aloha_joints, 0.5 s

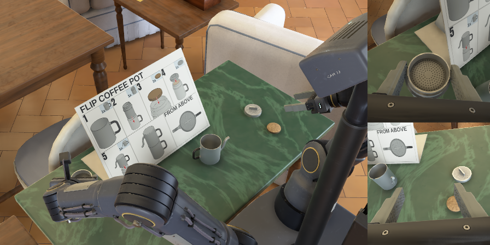R joints 26 -28 -37 139 44 50 73, 271 -343 190, 80 27 -54, 22 -96 -15, 73. L joints 24 16 -4 106 50 43 70, 508 300 157, 58 -51 -63, -67 -75 0, 63. Torso joints 496. Camera -210 614 1121, 50 -49 -71, -70 -72 1
[0.424, 0.288, -0.076, 1.842, 0.872, 0.759, 1.222, 0.57, 0.456, -0.481, -0.654, 2.427, 0.776, 0.866, 1.266, 0.66, 0.496]

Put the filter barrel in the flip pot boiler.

[0.491, 0.095, -0.132, 1.963, 0.799, 0.921, 1.184, 0.48, 0.245, -0.031, -1.029, 2.416, 1.138, 0.792, 0.606, 0.66, 0.496]
